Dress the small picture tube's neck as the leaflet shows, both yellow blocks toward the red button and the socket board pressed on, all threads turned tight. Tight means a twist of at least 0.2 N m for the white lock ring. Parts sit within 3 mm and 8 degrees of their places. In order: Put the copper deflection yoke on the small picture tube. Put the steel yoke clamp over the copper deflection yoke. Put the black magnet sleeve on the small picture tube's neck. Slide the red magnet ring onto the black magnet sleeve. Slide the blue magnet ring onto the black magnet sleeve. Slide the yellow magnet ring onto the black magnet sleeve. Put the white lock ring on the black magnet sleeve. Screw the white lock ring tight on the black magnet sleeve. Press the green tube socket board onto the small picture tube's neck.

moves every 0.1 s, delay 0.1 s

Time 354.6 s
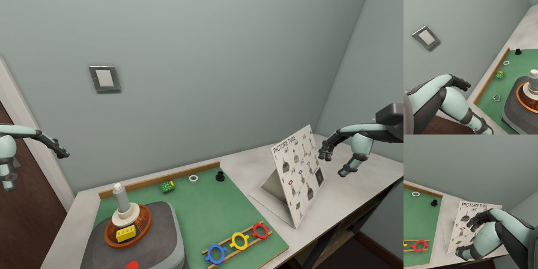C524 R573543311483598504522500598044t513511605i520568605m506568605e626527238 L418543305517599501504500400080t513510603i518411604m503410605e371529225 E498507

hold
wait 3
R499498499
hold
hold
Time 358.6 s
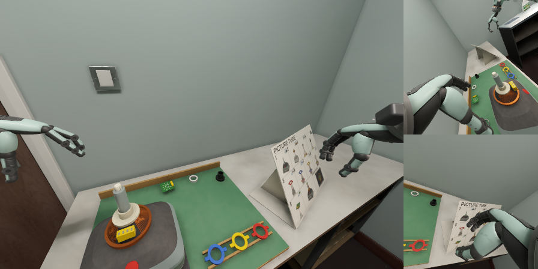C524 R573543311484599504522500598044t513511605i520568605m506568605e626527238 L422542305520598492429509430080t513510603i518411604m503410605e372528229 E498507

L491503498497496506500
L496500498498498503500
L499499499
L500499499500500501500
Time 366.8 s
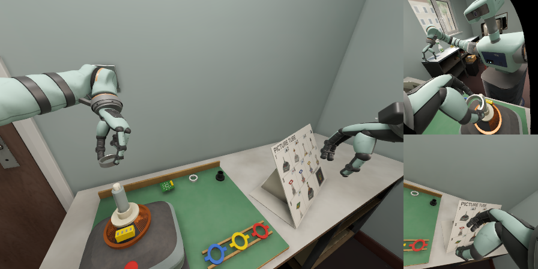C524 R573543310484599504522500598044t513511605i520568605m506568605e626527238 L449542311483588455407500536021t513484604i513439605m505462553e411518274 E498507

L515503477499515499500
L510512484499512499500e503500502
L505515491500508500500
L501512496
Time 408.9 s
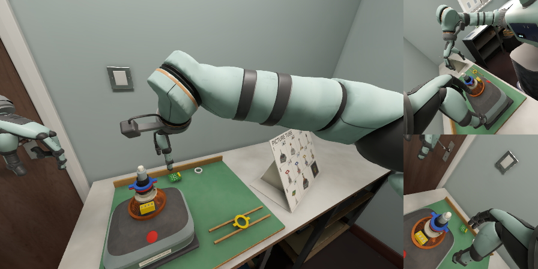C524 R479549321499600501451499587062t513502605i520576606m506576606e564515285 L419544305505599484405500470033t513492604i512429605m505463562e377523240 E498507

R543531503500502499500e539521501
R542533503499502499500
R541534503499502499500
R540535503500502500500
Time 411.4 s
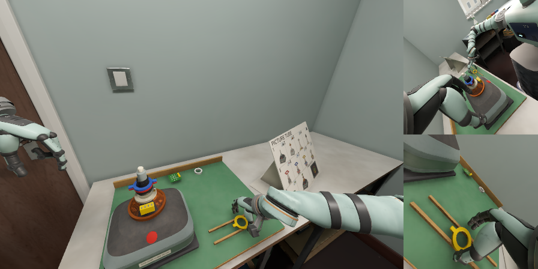C524 R535616328500600500460500592056t513505605i520573606m506573606e610551275 L418544305505599484405500470033t513492604i512429605m505463562e377524240 E498507

Rt500504500i500496500m500494500
R501500499t500504500i500496500m500494500
Rt500504500i500496500m500494500
Rt500504500i500495500m500494500
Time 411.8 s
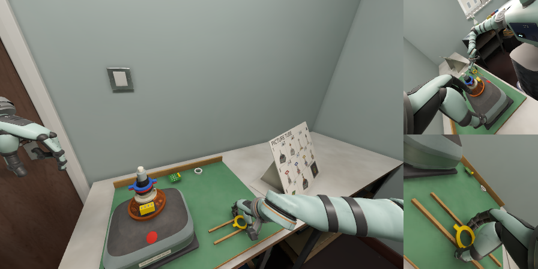C524 R535618328500600500460500592047t513509605i520569606m506567606e610552276 L418544305505599484405500470033t513492604i512429605m505463562e377524240 E498507

Rt500499500i500495500m500499499
Ri500495500
Rt500504500i500499500m499496499
Rt500510499i500497499m499493498
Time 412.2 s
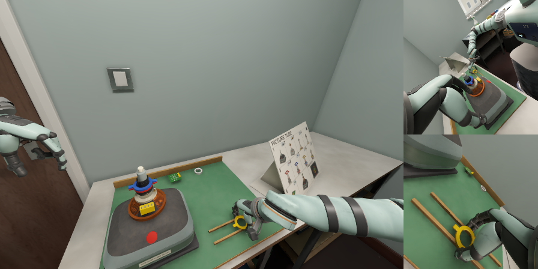C524 R535618328500600500460500592045t513508605i520565606m506566606e610552276 L418544305505599484405500470033t513492604i512429605m505463562e377524240 E498507

Rt501516498i499495499m499491498
Ri499494499
Rt501515498i499493499m500491498
Rt500514498
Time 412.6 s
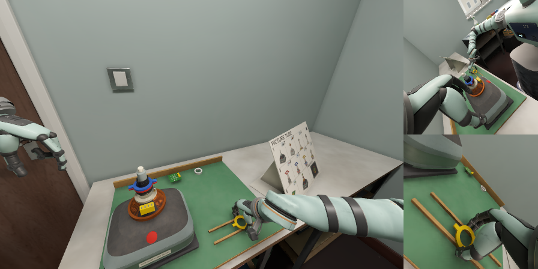C524 R535618328500600500460500592041t513511604i520565605m505564605e610552276 L418544305505599484405500470033t513492604i512429605m505463562e377524240 E498507

R500497499
R500489499
R500479499
R494468498
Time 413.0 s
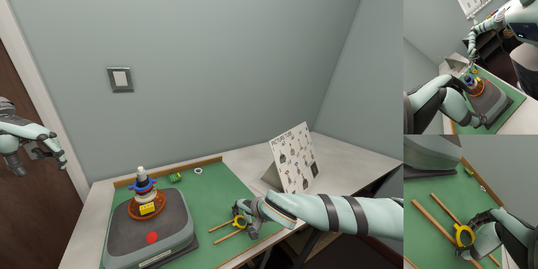C524 R535616328500600500460500592041t513511604i520565605m505564605e610551275 L418544305505599484405500470033t513492604i512429605m505463562e377524240 E498507

R487459497
R480456497
R474457496500499500500
R470458496
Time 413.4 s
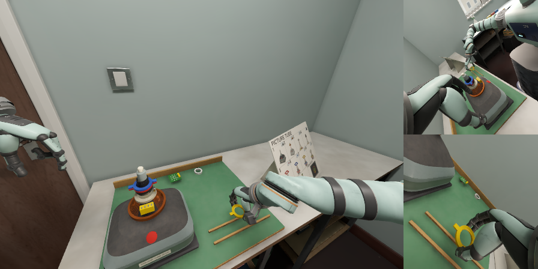C524 R530600327500600500460500592041t513511604i520565605m505564605e607543277 L418544305505599484405500470033t513492604i512429605m505463562e377524240 E498507

R468459496
R466460496
R466461495500499500500
R465462495
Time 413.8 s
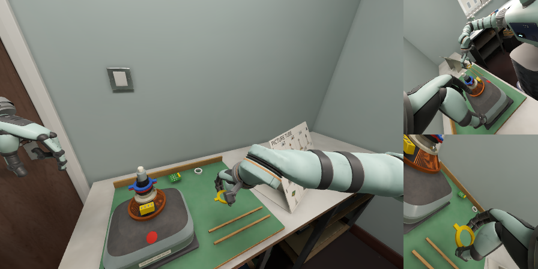C524 R516583326500600500459500591041t513511604i520565605m505564605e597534282 L418544305505599484405500470033t513492604i512429605m505463562e377524240 E498507

R464463495
R464464495
R463466495500499501500
R462466495
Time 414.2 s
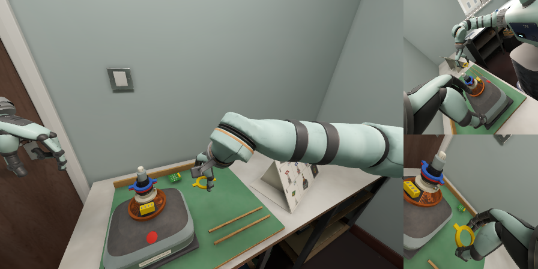C524 R500567324501600500459500591041t513511604i520565605m505564605e582525286 L418544305505599484405500470033t513492604i512429605m505463562e377524240 E498507

R462467495
R461469495501499500500
R460470495
R459473494
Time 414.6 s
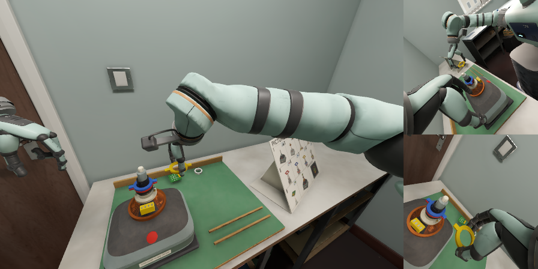C524 R482553322501600500457500590041t513511604i520565605m505564605e565517286 L418544305505599484405500470033t513492604i512429605m505463562e377524240 E498507

R459479494
R466492495
R475505496501499501500
R487511498
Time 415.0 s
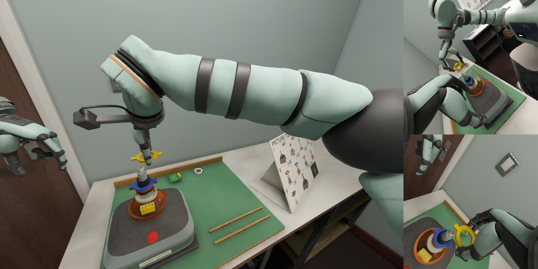C524 R464545320501600500457501590041t513511604i520565605m505564605e547513283 L419544305505599484405500470033t513492604i512429605m505463562e378524240 E498507

R497511499
R502506499
hold
hold
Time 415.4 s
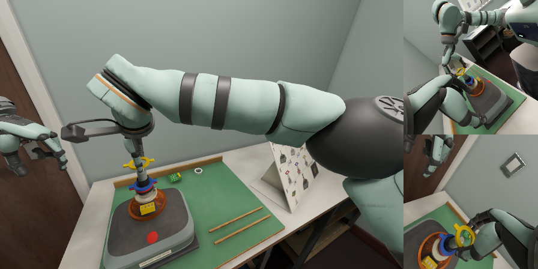C524 R460549320500600500456500590041t513511604i520565605m505564605e544515284 L419544305505599484405500470033t513492604i512429605m505463562e377524240 E498507

hold
R500508499
R500517499
R501520499t499514498i499493499m501492499
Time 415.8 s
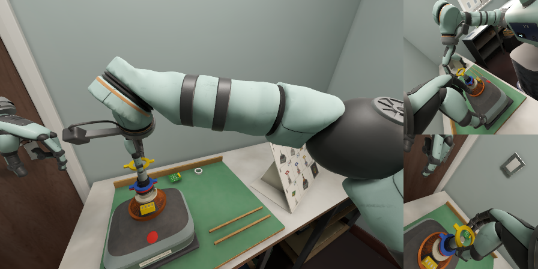C524 R460551320500600500456500590041t513511604i520565605m505564605e544516284 L419544305505599484405500470033t513492604i512429605m505463562e378524240 E498507

R502518499
R502514498t499512499i499494499m501493499
R501509498t500509499i499495499
R501507499m500493498
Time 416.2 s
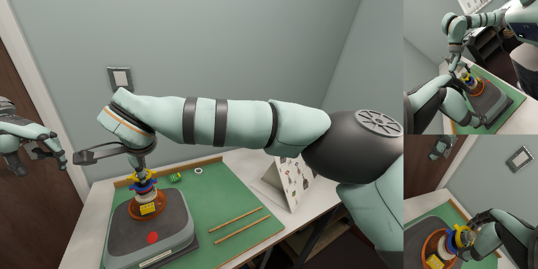C524 R460559320500600500456500590041t512511604i520565605m506564606e545519286 L419544305505599484405500470033t513492604i512429605m505463562e377524240 E498507

R501508499t501510499
R501509499m500494499
R502508499
hold
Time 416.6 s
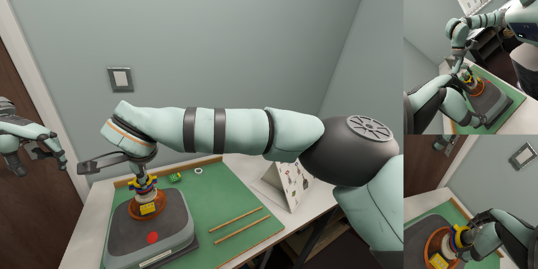C524 R460564320500600500456500590042t512509604i520564605m506564606e545521287 L419544305505599484405500470033t513492604i512429605m505463562e377524240 E498507

R501500499
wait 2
Rt501509499i500497500m500496499
Rt500503500i500499500m500498500
Rt500499500i500501500m500501500
Rt500499500i500501500m500501500
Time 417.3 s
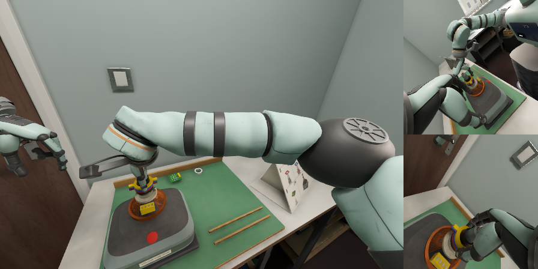C524 R460565320500600500456500590043t512509604i520564605m506564606e545522288 L419544305505599484405500470033t513492604i512429605m505463562e377524240 E498507

Rt500498500i500502500m500502500
Rt500498500i500503500m500503500
Rt500495500i500506500m500507500
Rt501497500m500507499
Rt501500500m499505499
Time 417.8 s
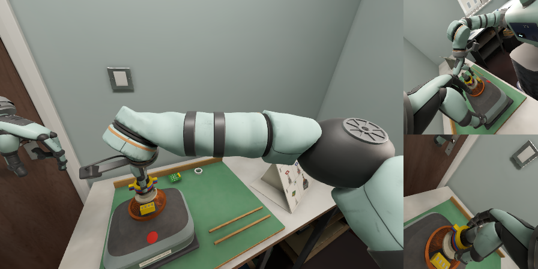C524 R460565320500600500456500590052t512505604i520569605m506569606e545522288 L419544305505599484405500470033t513492604i512429605m505463562e377524240 E498507

Ri500502500
R501497499t500499500i500504500m499503500
R501490499t500497500i500505500m500504500
R501481498
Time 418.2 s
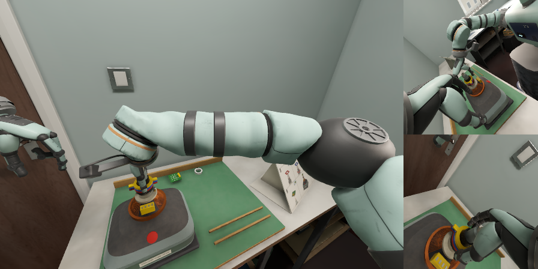C524 R460565320500600500456500590056t512505604i520573605m505574605e545522288 L419544305505599484405500470033t513492604i512429605m505463562e377524240 E498507

R501472498
R501466499
R501466499
R501471498e494492494
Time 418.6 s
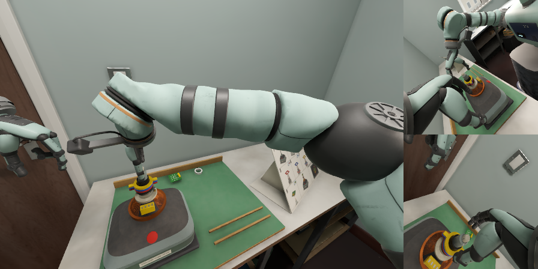C524 R460552320500600500456500590061t512503604i520576605m505576605e544517285 L419544305505599484405500470033t513492604i512429605m505463562e377524240 E498507

R501479499e495496496
R502486500e496496497
R502491499e496498499
Re498502501
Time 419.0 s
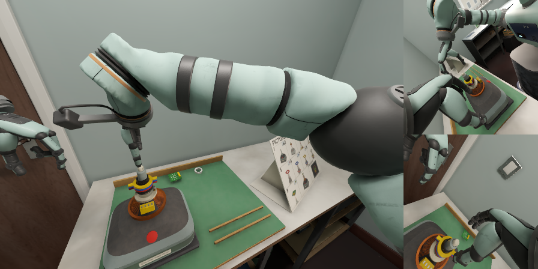C524 R460544319500600500456500590061t512502604i520576605m505576605e543512282 L419544305505599484405500470033t513492604i512429605m505463562e378524240 E498507

hold
hold
hold
hold
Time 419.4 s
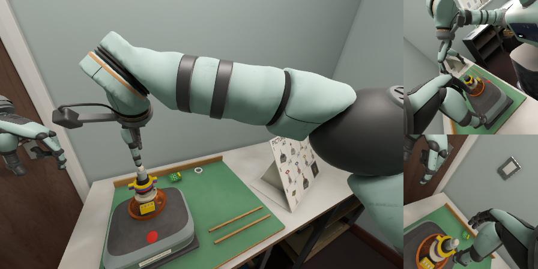C524 R460544319500600500456500590061t512502604i520576605m505576605e543512282 L419544305505599484405500470033t513492604i512429605m505463562e377523240 E498507

hold
hold
R502499499
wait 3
R501499499 L501500499
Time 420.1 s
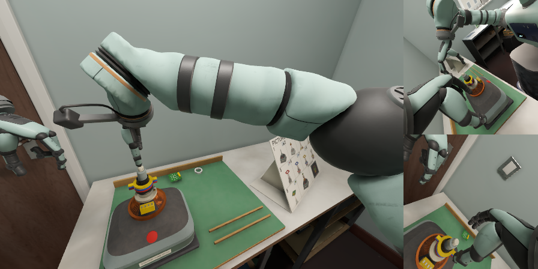C524 R460544319500600500456500590061t512502604i520576605m505576605e543513282 L419544305505599484405500470033t513492604i512429605m505463562e377523240 E498507

R501500499e498499500 Le501495501
Re498496500 Le501489500
Re499494499 Le501484499
Re499493499 Le502483499
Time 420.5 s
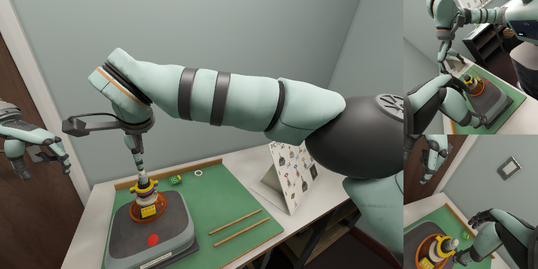C523 R460548322500600500456500590061t512502604i520576605m505576605e543515284 L418548307505599484405500470033t513492604i512429605m505463562e377526241 E498507

R502500499e498494499 Le502484500
R501499499500500500500e498495499 L501499500e501486500
R501498499e498496499 L501498500e501489501
Le501494501
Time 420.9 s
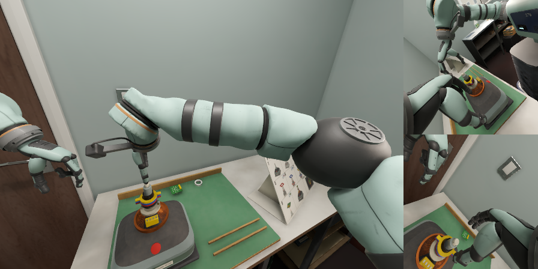C520 R460557327500600501456500590061t512502604i520576605m505576605e543521289 L418557313505599484405500470033t513492604i512429605m505463562e377528246 E498507

hold
hold
hold
hold
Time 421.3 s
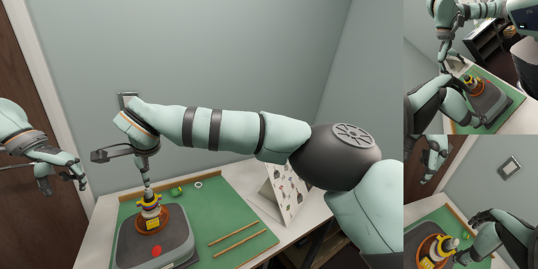C520 R460559328500600500456500590061t512502604i520576605m505576605e543522290 L418559314505598484405500470033t513492604i512429605m505463562e377528246 E498507

hold
B501497500
B506490500
B512480501
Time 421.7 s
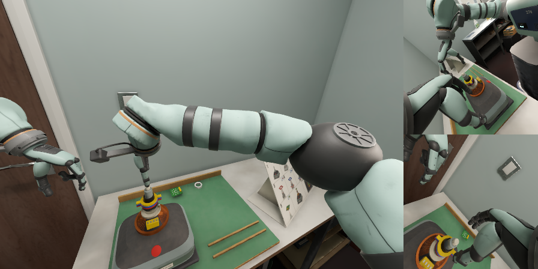C520 R460559328501600501456500590061t512502604i520576605m505576605e544521290 L418559314506599484405501470033t513492604i512429605m505463562e378528246 E498507

B518470501
B523462500
B527455500
B530450501
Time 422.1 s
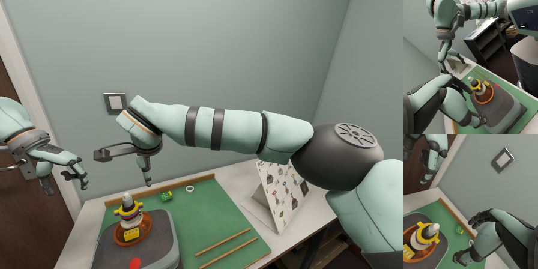C520 R461559329500600500456500590061t512502604i520576605m505576605e542522289 L419559314505599484405500470033t513492604i512429605m505463562e376528246 E498507

B531447501
B532446501
B532446501
R501499499 B531448501
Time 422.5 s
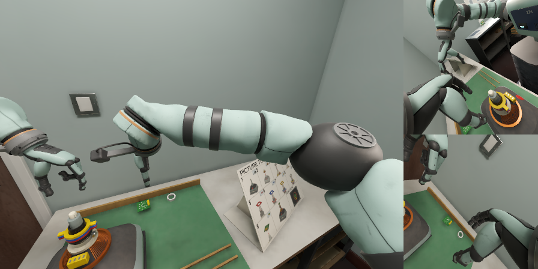C520 R460559328500600501456500590061t512502604i520576605m505576605e541521288 L418559314505599484405500470033t513492604i512429605m505463562e375528244 E498507

B529452500
B525458500
B520466500
B515474500
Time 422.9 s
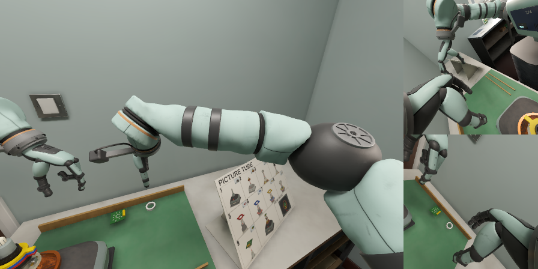C520 R459559328500600500456500590061t512502604i520576605m505576605e540521288 L418559313505598483405500470033t513492604i512429605m505463562e374528244 E498507

B510484500
B504494501
hold
hold
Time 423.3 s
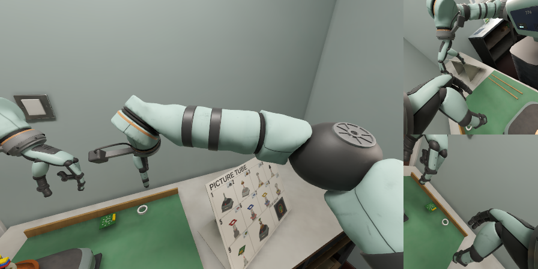C520 R459559328500600500456500590061t512502604i520576605m505576605e542521289 L418558313505599484405500470033t513492604i512429605m505463562e376528245 E498507

hold
hold
hold
hold
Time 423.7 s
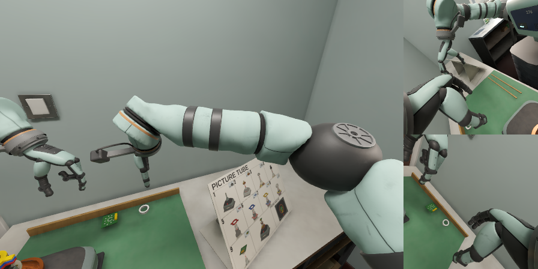C520 R460559328500600500456500590061t512502604i520576605m505576605e543521290 L418559314505599484405500470033t513492604i512429605m505463562e378528246 E498507

hold
hold
E508504
E531516
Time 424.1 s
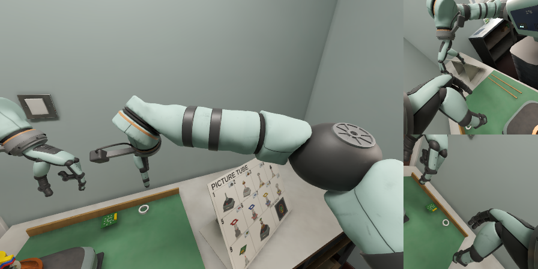C520 R460559328500600501456500590061t512502604i520576605m505576605e543521290 L418559314505599484405500470033t513492604i512429605m505463562e378528246 E498507

E564534
E596552
E618563
E623566
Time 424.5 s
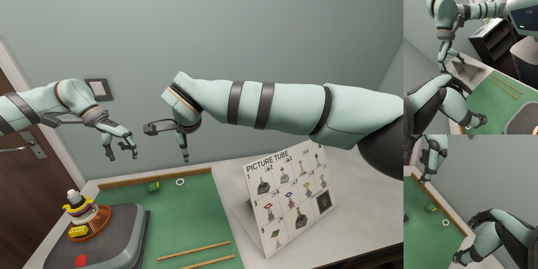C529 R490555336500600500483500599061t512502604i520576605m505576605e560518276 L446555334501599483400500498033t513492604i512429605m505463562e388524280 E515516

E611560
E584545
E549526
hold
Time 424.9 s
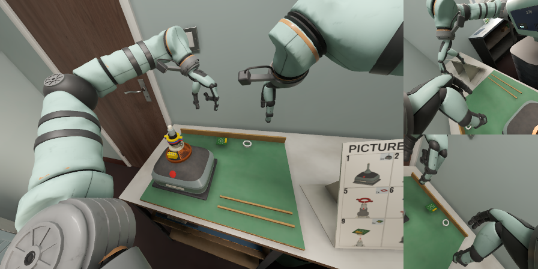C540 R540551331501600500528500596061t512502604i520576605m505576605e576514246 L499551348493599484409500542033t513492604i512429605m505463562e424520325 E541530

hold
hold
hold
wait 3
Le503493498
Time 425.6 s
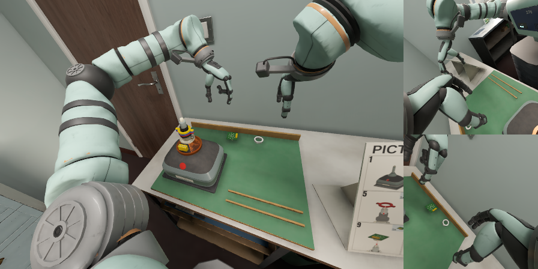C541 R545551329501600500533500595061t512502604i520576605m505576605e577513243 L505551348492599485411500546033t513492604i512429605m505463562e428519329 E544532

Le504487496
Le505485495
Le506485495
Le506486495
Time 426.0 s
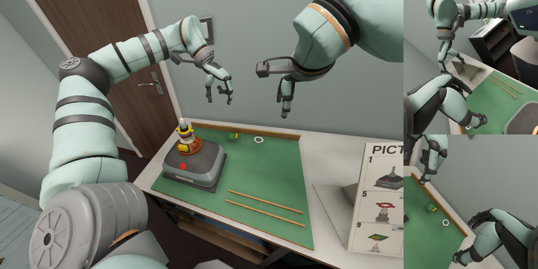C541 R545551329501600500533500595061t512502604i520576605m505576605e577513243 L505551348492598485411500546033t513492604i512429605m505463562e429515327 E544532

Le507485494
Le509483493
Le508485494
hold
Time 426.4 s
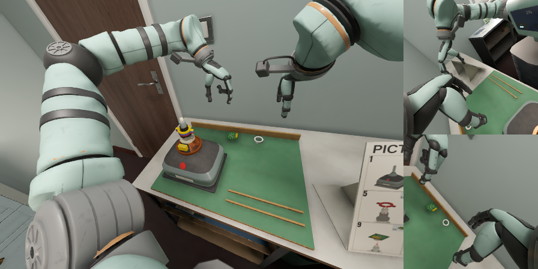C541 R545551329501600500533500595061t512502604i520576605m505576605e577513243 L505550348492598484411500546033t513492604i512429605m505463562e431508324 E544532

hold
hold
hold
hold
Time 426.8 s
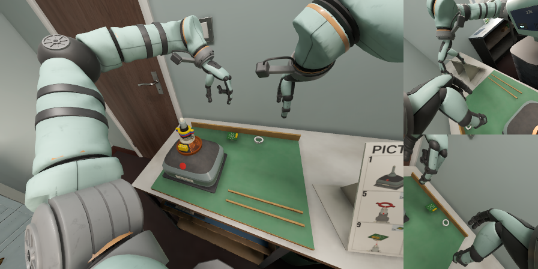C541 R545551329501600500533500595061t512502604i520576605m505576605e577513243 L505551348492599485411500546033t513492604i512429605m505463562e431506323 E544532

Lt500501500i501498500m500500501
Lt500505501i502493501m499499512
Lt500512500i505487500m498486531
Lt500516499i505485499m499466540
Lt500514498i506488498m501455531
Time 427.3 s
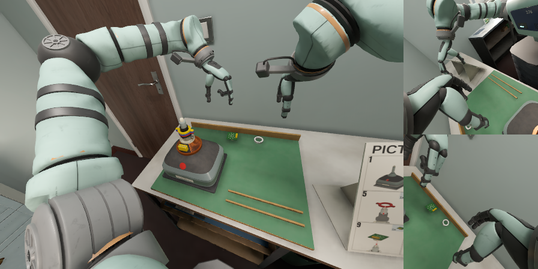C541 R545551329501600500533500595061t512502604i520576605m505576605e577513243 L505551348492599485411500546047t513499605i515420606m504459583e431506323 E544532

Lm501462514
Lm501475502
Lm501487500
hold
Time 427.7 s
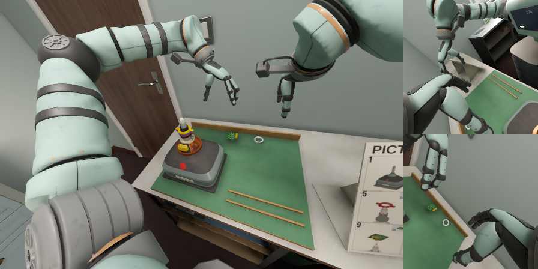C541 R545551329501600500533500595061t512502604i520576605m505576605e577513243 L505551348492599485411500546080t512510603i520411604m505415605e431506323 E544532

hold
Lm500499500
Ri500501500m500499500
Rt500496500i498505500m499487496
Rt500492500i495509500m499468482
Rt500489499i494511499m499464467
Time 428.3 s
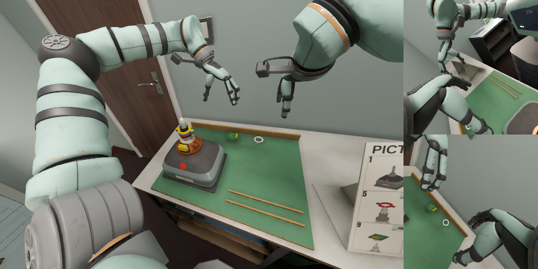C541 R545551329501600500533500595061t512502604i520577605m505574605e577513243 L505551348492599485411500546080t512511603i520411604m506410605e431506323 E544532

Rt501490499i495508499m500473465
Ri498504499m500489476
Ri498501499m501497487
Rm501499494
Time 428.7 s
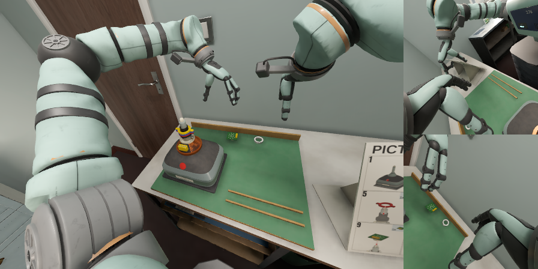C541 R545551329501600500533500595060t513490603i514588604m505537569e577513243 L505551348492599485411500546080t512511603i520411604m505410605e431506323 E544532

Ri499499500 Lt500499500i500501500m500501500
R498500499501500502500t500506501i500495501m500500498 L504503500t500494501i500506501m500506500
R494503500502499506500t500511501i500491500 L510511503501499500500t500489501i500511501m500512500e510505507
R490507501504499510500t500509501i500492500 L517521508502497499500t500486501i500510500m500512500e513512512
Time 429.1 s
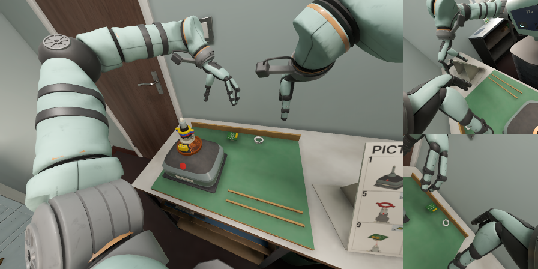C541 R545551329499600501533500595057t513490603i513584606m505536563e577514243 L506551348492598485411500546080t513509603i520414605m505412605e432506324 E544532

R487512502505499514500t500506500 L524529512503496499500t500493501i500507499m500510500e518517515
R485515502505498517500t500505500 L529534515503495498500t500494500i500500499m500505500e523518516
R486517502506498518500t500505500i500499500 L531536515503495498500t500499500m500501500
R486518502506498518500t500510500i500493500m500500498 L532537515504495498500t500494500i500501500m500501500
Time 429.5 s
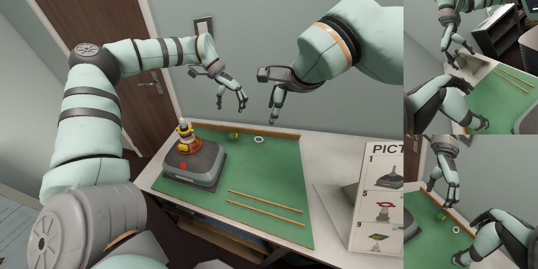C541 R538556331479598507531500595043t513500604i513576606m505537562e582522244 L516564354494599487409500541061t513498605i520424606m505425605e439512329 E544532

R486519502506498519500t500503500i500498500m501500500 L532537515504495498500t500499500m500501500
R485519502506498519500t500499500i500501500m500500501 L531537515504495498500t500497500i500501500m500502500
R485519503505498518500m500500501 L531537516504495498500t500492500i500503500m500505499
R483517503505498518500 L531537516504495499500t500499500i500501500m500501500
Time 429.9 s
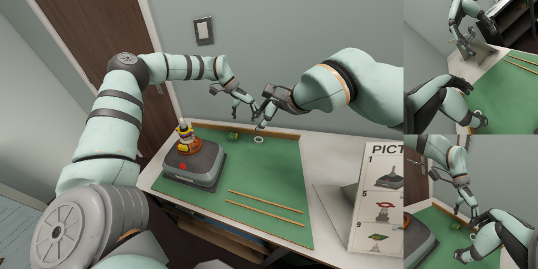C541 R531565333453587514528500596036t513506604i513573606m506537562e588538244 L530581361497600491406500535057t513494605i520425605m505426605e453519334 E544532

R481515503505498518500 L531538515504495499500t500502500i500502500
R480513503505498518500 L531538515504495498500
R479511503505498519500 L530538514505495498500m500499500
R478509502505498519500 L525536512504495499500
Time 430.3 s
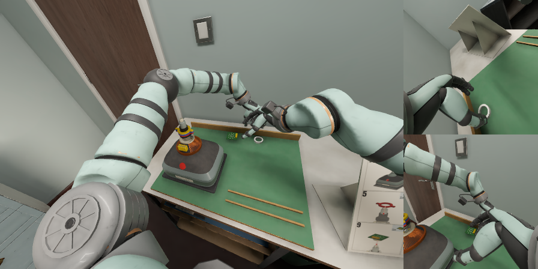C541 R522572335431570518525500597040t513503604i513575606m505537562e589555244 L544599369498600495404500528054t513494605i520426605m505427605e468532337 E544532

R477508502505498518500 L518532508503496499500
R476507503505498518500 L511525504503497499500
R476505503505498519500 L503517501
R475505503504498519500 L500509499
